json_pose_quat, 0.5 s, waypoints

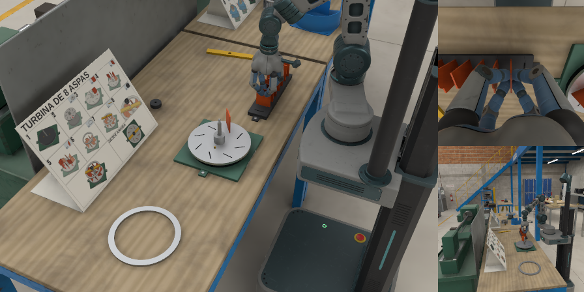R 361 -95 82, 0 0 -100, 71 71 0, 7, tips 0 -13 157, 13 0 157, 0 13 157, -12 0 157. Base. Camera -61 1186 1070, 31 -66 -68, -91 -42 -1
{"arm": {"position": [0.361, -0.095, 0.082], "rotation": [0.003, 0.383, 0.924, -0.001], "gripper": 0.007, "thumb": [0.000, -0.013, 0.157], "index": [0.013, 0.000, 0.157], "middle": [0.000, 0.013, 0.157], "ring": [-0.012, 0.000, 0.157]}, "base": [0.000, 0.000, 0.000]}

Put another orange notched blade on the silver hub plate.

{"arm": {"position": [0.364, -0.090, 0.121], "rotation": [0.003, 0.385, 0.923, 0.000], "gripper": 0.000, "thumb": [0.000, 0.001, 0.150], "index": [-0.008, 0.000, 0.144], "middle": [0.000, -0.008, 0.144], "ring": [0.009, 0.000, 0.144]}}
